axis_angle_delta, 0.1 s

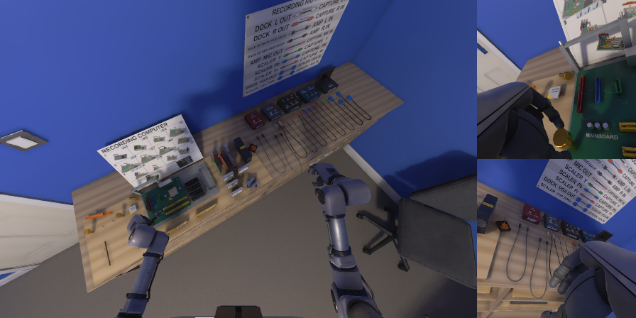R 432 -331 247, 0 0 -100, 100 2 0, 32, tips 15 23 124, 23 70 125, 5 70 126, -13 70 122, -33 70 109. L 257 447 74, 0 -1 -100, -40 -91 1, 16, tips 15 -25 124, 22 -69 125, 5 -43 74, -11 -40 66, -27 -38 59. Base. Head 0 66. Camera 220 0 926, 41 0 -91, 0 -100 0

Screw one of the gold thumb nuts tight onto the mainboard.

right position: 0.0 0.0 0.0; rotation: 0.82 0.52 0.22 0.1; gripper: 3.2; thumb: 0.0 0.0 0.0; index: 0.0 0.0 0.0; middle: 0.0 0.0 0.0; ring: 0.0 0.0 0.0; little: 0.0 0.0 0.0
left position: 0.0 -0.2 0.1; rotation: 0.04 0.02 1.00 27.5; gripper: 0.9; thumb: 0.0 -0.5 0.0; index: -0.1 0.4 0.0; middle: 0.0 0.0 0.0; ring: 0.0 0.0 -0.1; little: 0.0 0.0 -0.1
base: 0.0 0.0 0.0
